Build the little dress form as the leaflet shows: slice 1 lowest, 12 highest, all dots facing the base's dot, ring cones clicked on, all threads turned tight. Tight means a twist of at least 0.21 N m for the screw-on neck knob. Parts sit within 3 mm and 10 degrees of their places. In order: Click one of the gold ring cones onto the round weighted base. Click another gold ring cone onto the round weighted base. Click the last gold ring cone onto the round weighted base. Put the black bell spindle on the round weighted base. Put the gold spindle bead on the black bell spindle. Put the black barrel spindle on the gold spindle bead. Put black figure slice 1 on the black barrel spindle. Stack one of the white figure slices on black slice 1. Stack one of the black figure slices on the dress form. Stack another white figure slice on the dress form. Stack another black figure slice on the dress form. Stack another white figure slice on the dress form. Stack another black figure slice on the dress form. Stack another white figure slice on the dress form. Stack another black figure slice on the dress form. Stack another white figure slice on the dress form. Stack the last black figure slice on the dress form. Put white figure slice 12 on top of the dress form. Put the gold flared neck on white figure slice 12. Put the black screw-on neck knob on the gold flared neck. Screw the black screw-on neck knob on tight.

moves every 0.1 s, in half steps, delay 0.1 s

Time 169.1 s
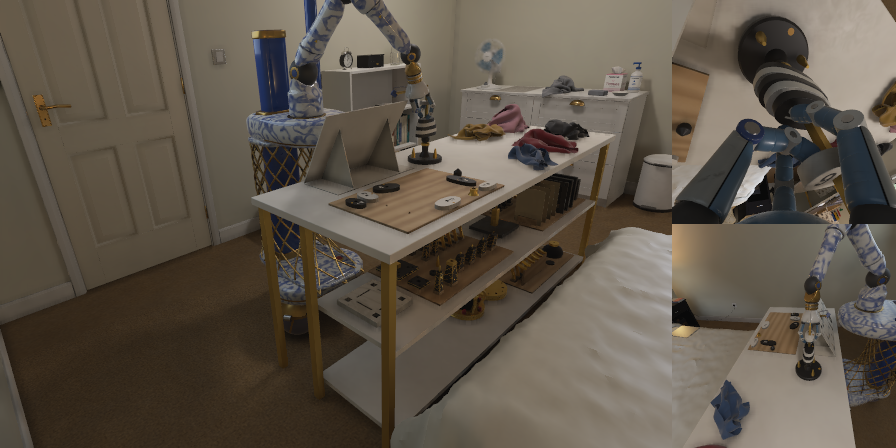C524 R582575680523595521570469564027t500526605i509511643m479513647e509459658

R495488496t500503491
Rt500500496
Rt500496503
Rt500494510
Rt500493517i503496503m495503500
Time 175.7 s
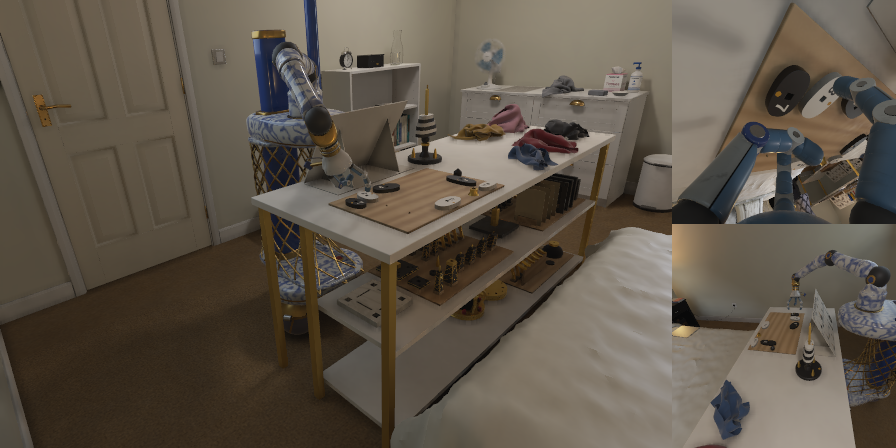C524 R504606555530591530566458562081t500528607i551530647m449530647e460510603

R502528499t500500498
R502542499t500500497
R500548500499498498500t500500496
R500546500
R500536500t500500496
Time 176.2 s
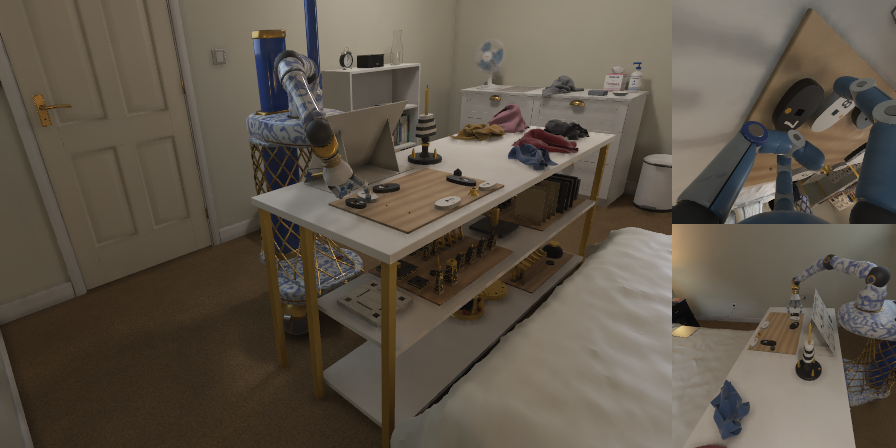C524 R504615554530591530565458563081t500527602i551530647m449530647e461516602

R500522500
hold
Rt500501500
Rt500500501
Rt500500502i491494500m509495500
Rt500500502i488493500m512493500
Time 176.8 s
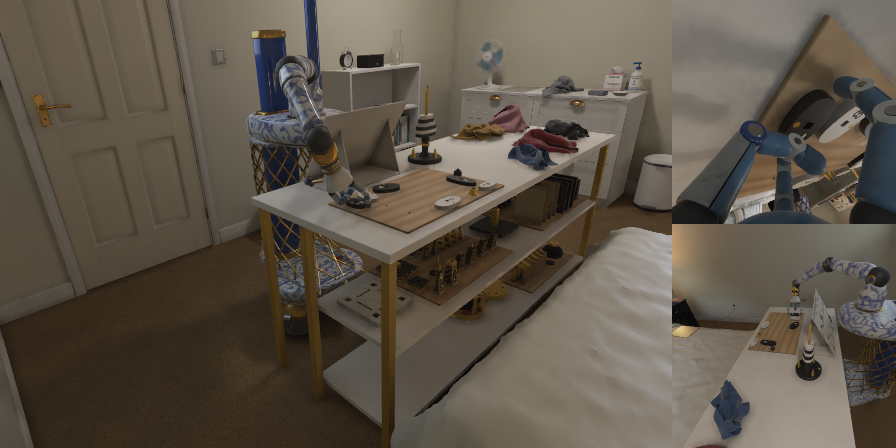C524 R504619554530591530565458563082t500528599i551530647m449530647e462520602

Rt500501503
Rt500501502i493496500
Ri490495500m510495499
Ri487494499m513494499
Ri486495498m515495498
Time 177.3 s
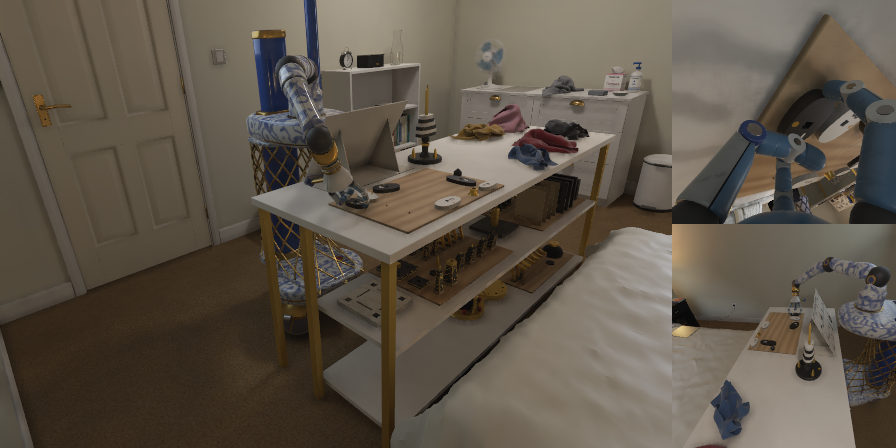C524 R504619554530591530565458563070t500529603i543524647m456524647e462520602

Ri485496498m516497498
Ri484498498m517499498
Ri483500498m518500498
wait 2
R502480503
R508458507500502500500
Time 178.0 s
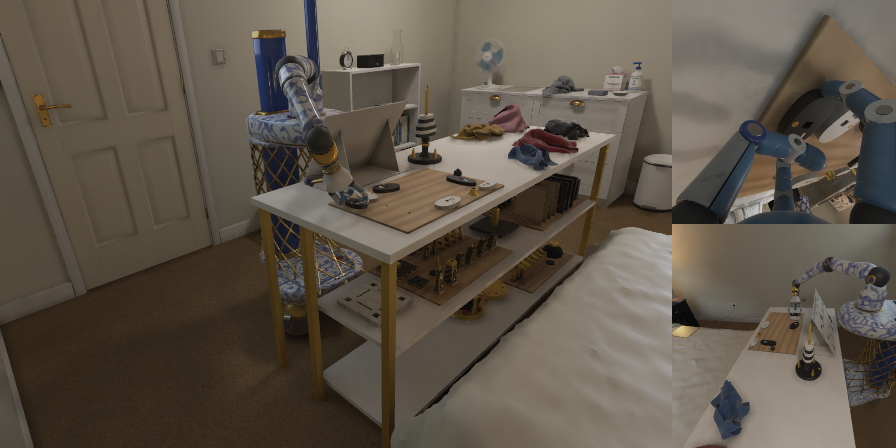C524 R504619555530591530565458563069t500529603i543524647m457524647e462520602

R529438523500506500500
R552430543500510500500
R571426562500516500500
R581424572500520500500
R586428578502524499500
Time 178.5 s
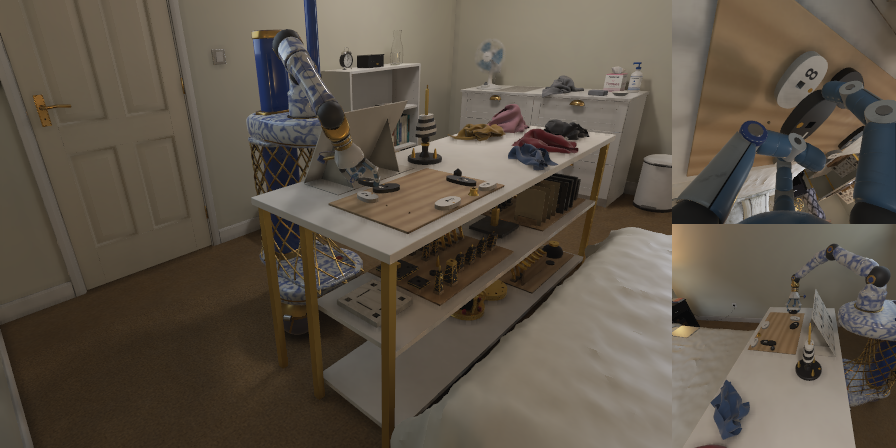C524 R516603564532591526571459557068t500529603i542524647m458524647e461501605

R586432583502528499500
R586434586502532499500
R584434587502532499500
R584436590502534499500
R581438589502538499500
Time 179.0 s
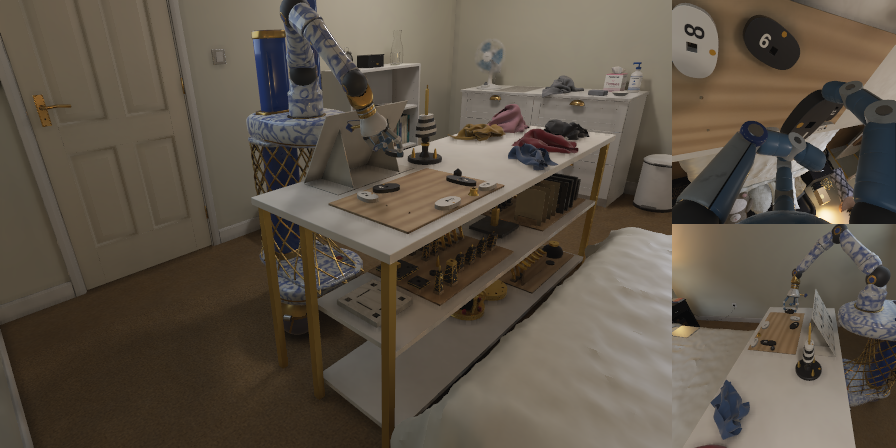C524 R538585586538591516584459536068t500529603i542524647m458524647e468477617

R581440592502540499500
R579440593502540499500
R576442598502540499500
R572442601500542500500
R568444602500542500500
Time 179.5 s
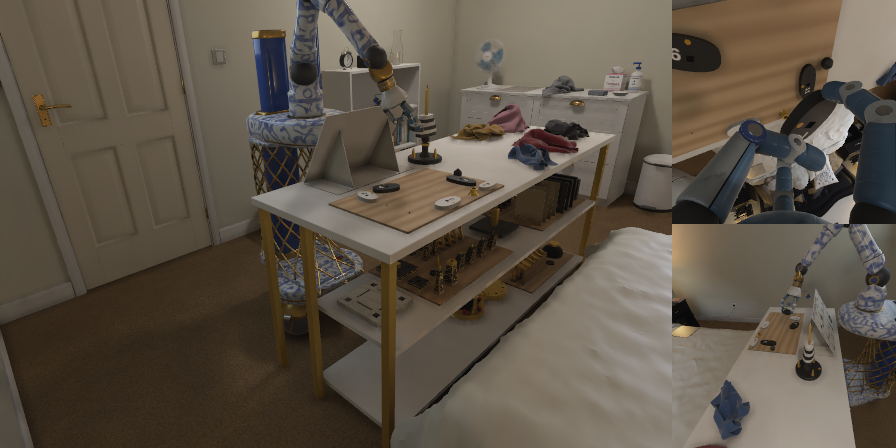C524 R558570610542591501591458503068t500529603i542524647m458525647e481458638

R564444602502542499500
R554448599502540499500
R546452593500536500500
R540456587500532500500
R536458585501530502500
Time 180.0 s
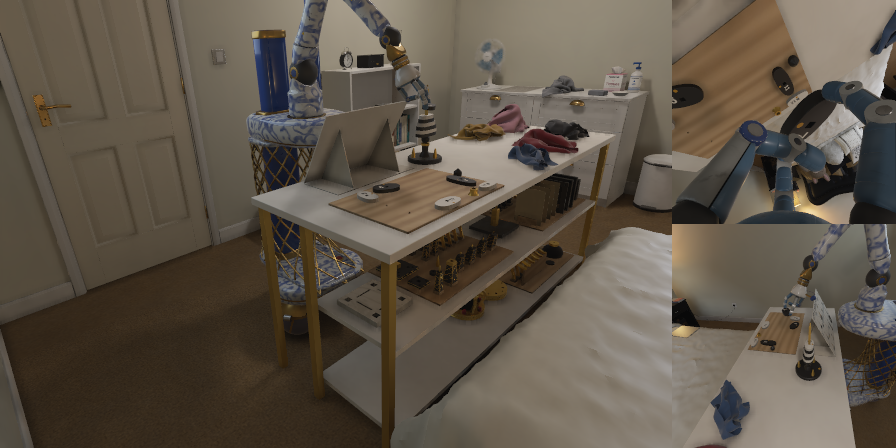C524 R572556634540591486586458471068t500529603i542524647m458525647e490447667

R534458589501528502500
R533456595500530500500
R532454606500532500500
R531448616500532500500
R528450621500530500500
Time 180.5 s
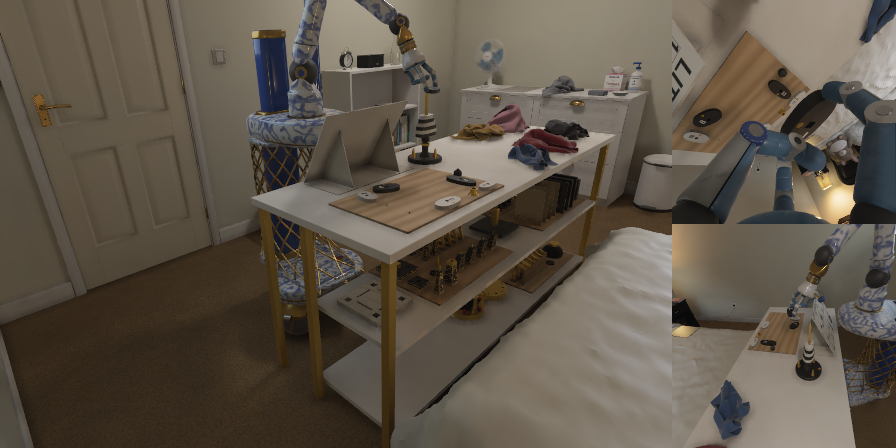C524 R580545659534591476575458450068t500529603i542524647m458525647e490445683

R525458624500528500500
R515474618500524500500
R509490606500520500500
R502510573
R500522540
